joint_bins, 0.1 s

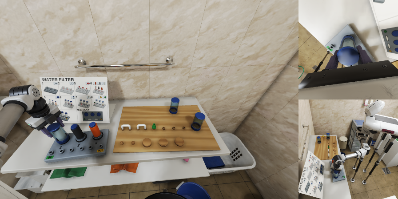R joints -109 96 89 72 84 93 126, 419 594 943, 0 0 -100, 100 3 0, 55. Torso joints 624. Base. Head 20 39. Camera 250 29 1426, 73 27 -63, 34 -94 0

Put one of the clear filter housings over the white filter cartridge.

128 128 128 128 128 128 137 104 128 128 128 128 128 128
